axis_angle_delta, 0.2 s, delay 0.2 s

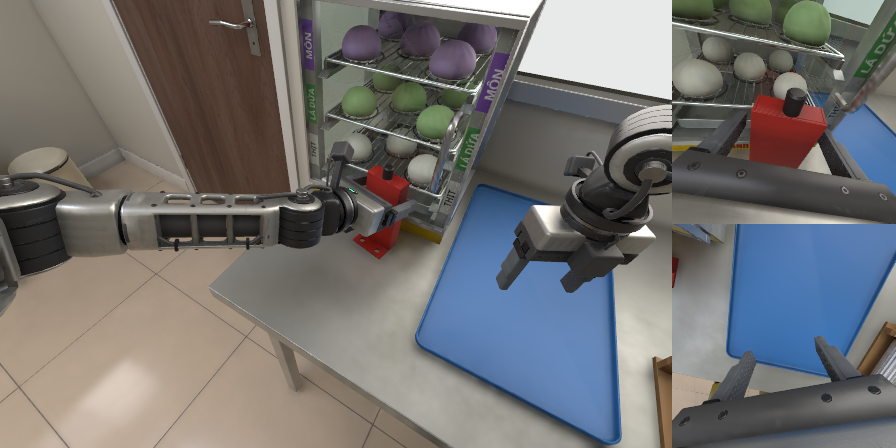R 360 -260 133, 0 0 -100, 0 -100 0, 79. L 539 -64 129, 70 -63 -34, -67 -74 0, 94. Base. Head 3 47. Camera 120 4 490, 68 4 -73, 5 -100 0

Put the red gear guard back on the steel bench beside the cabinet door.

right position: 0.0 0.0 0.0
left position: -3.2 2.8 1.6
base: 0.0 0.0 0.0
head: -0.1 0.0
